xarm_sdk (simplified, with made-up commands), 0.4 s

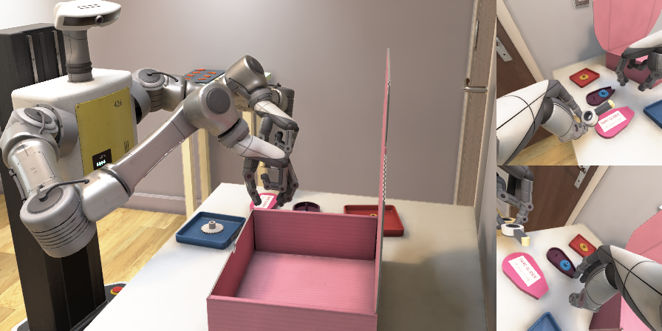R 655 -157 71, 2 0 -100, 89 45 2, 30, tips 15 27 134, 26 74 136, 6 74 135, -11 43 71. L 593 18 81, 2 -40 -92, -100 -5 0, 3, tips 16 -37 134, 17 -64 135, 7 -48 67, -11 -47 60. Base. Camera 1103 -1160 551, -41 84 -35, 90 43 -3
right.set_servo_cartesian([654.8, -157.2, 70.5, 179.1, 0.3, 116.9])
right.set_gripper_position(247)
right.move_thumb(14.8, 27.5, 134.3)
right.move_index(25.9, 73.7, 135.8)
right.move_middle(6.3, 74.1, 135.1)
right.move_ring(-11.1, 43.1, 71.0)
left.set_servo_cartesian([592.5, 18.1, 81.3, 179.9, -23.5, -87.1])
left.set_gripper_position(25)
left.move_thumb(16.4, -37.1, 133.8)
left.move_index(17.5, -64.2, 135.1)
left.move_middle(7.1, -48.4, 67.4)
left.move_ring(-10.8, -46.8, 60.4)
base.move(0.0, 0.0, 0.0)

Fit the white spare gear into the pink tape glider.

right.set_servo_cartesian([569.6, -200.6, 65.5, 179.9, 0.2, 121.4])
right.set_gripper_position(246)
right.move_thumb(14.3, 28.0, 134.3)
right.move_ring(-11.1, 43.3, 70.7)
left.set_servo_cartesian([592.5, 18.2, 81.3, 179.9, -23.5, -87.1])
left.set_gripper_position(0)
left.move_thumb(18.4, -52.0, 128.8)
left.move_index(19.9, -48.5, 129.2)
left.move_middle(7.1, -48.5, 67.8)
left.move_ring(-10.8, -46.1, 60.5)
base.move(-0.1, 0.0, 0.0)
